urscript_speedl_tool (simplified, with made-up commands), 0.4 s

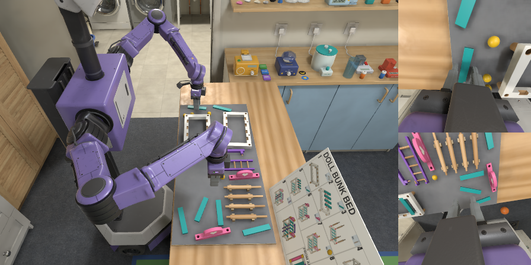R 43 735 482, 0 100 0, 1 0 -100, 27. L -21 893 1056, 0 100 0, -16 0 -99, 32. Base. Camera 926, -1 72 69, 100 1 0

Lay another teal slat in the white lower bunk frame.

right: speedl(in_tool([0.000, 0.000, 0.000, 0.00, 0.00, 0.00]), a=5)
right: rq_move(182)
left: speedl(in_tool([0.000, -0.001, 0.014, 0.00, 0.00, 0.00]), a=5)
left: rq_move(168)
set_base([0.000, 0.000, 0.000])
